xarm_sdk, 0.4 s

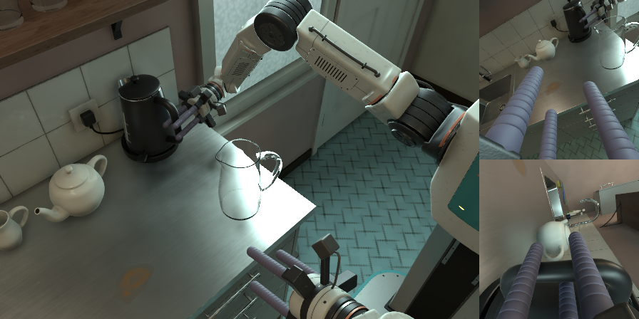R 378 -772 145, 98 15 -12, 3 53 85, 40. L 589 -229 345, -7 -92 -38, -97 15 -19, 60. Camera 859 -8 963, -48 -49 -73, -72 69 0
right.set_servo_cartesian([377.7, -771.7, 145.4, 98.2, 31.3, 102.7])
right.set_gripper_position(292)
left.set_servo_cartesian([589.3, -228.8, 344.7, -154.0, -64.9, -122.7])
left.set_gripper_position(440)

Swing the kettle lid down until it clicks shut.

right.set_servo_cartesian([377.4, -772.0, 148.4, 98.5, 34.3, 102.8])
right.set_gripper_position(1)
left.set_servo_cartesian([588.9, -228.0, 345.2, -153.9, -64.9, -122.7])
